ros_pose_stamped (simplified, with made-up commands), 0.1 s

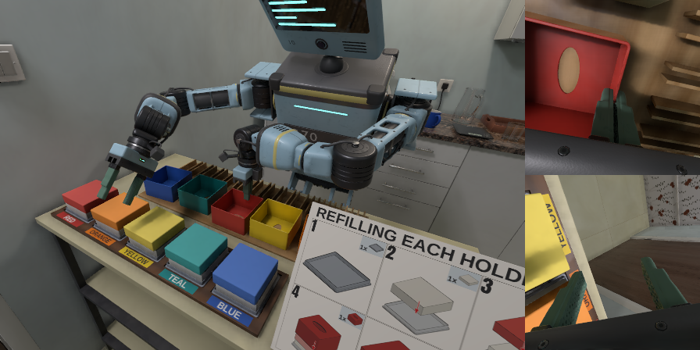R 649 -345 973, 68 1 -73, 73 -1 68, 63. L 332 -154 865, 0 0 -100, -100 -1 0, 1. Base. Camera 941 194 1339, -78 -38 -49, -46 88 5
right_pose: {position: {x: 0.6490, y: -0.3452, z: 0.9728}, orientation: {x: 0.659, y: 0.657, z: 0.262, w: 0.257}}
right_gripper: {position: 0.0633}
left_pose: {position: {x: 0.3315, y: -0.1538, z: 0.8648}, orientation: {x: 0.710, y: -0.704, z: -0.002, w: 0.000}}
left_gripper: {position: 0.0014}
base: {forward: 0.0000, left: 0.0000, turn_left: 0.000}

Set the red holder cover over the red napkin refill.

right_pose: {position: {x: 0.6490, y: -0.3452, z: 0.9727}, orientation: {x: 0.659, y: 0.657, z: 0.262, w: 0.257}}
left_pose: {position: {x: 0.3317, y: -0.1537, z: 0.8659}, orientation: {x: 0.710, y: -0.704, z: -0.002, w: 0.001}}
left_gripper: {position: 0.0000}
base: {forward: -0.0001, left: 0.0000, turn_left: 0.000}
